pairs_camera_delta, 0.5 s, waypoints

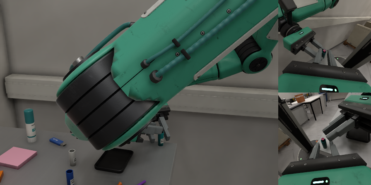R 57 124 894, 27 69 -68, -96 11 -27, 34. L 42 96 863, 78 14 61, 56 28 -78, 20. Camera 438, 0 -94 -33

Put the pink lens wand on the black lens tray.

R: position x=+0 y=+1 z=-1 rotation rx=+0.1 ry=+0.0 rz=+0.1 grip=-22 | L: position x=+8 y=+0 z=+6 rotation rx=+0.0 ry=+0.0 rz=+0.0
